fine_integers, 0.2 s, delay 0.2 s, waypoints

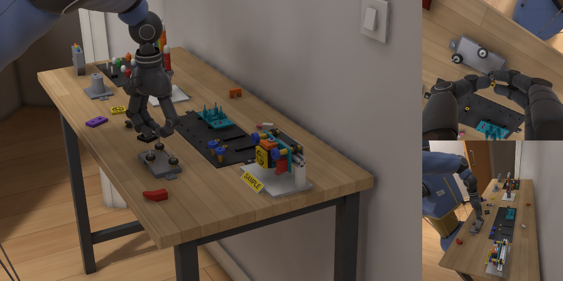R 610 -130 62, 1 0 -100, -61 79 0, 3, tips 0 -14 159, 15 10 160, -15 13 160. Base. Camera 450 -1667 759, 17 89 -42, 98 -21 -5
61017,-12961,6170,-10049,29711,-19,281,0,-1383,15868,1517,983,15969,-1517,1313,16023,0,0,0

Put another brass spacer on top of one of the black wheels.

60986,-13093,5917,-10038,29690,-48,53,0,-1295,15798,1517,1074,15979,-1517,1031,15906,-31,46,2
